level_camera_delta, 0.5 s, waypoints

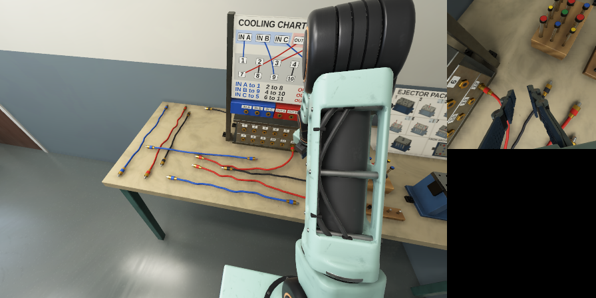R 352 594 505, 34 91 24, 56 1 -83, 30. Base. Head 10 47. Camera 695, 0 73 68, 100 0 0

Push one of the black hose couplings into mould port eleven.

R522507456500565499500 B500500500
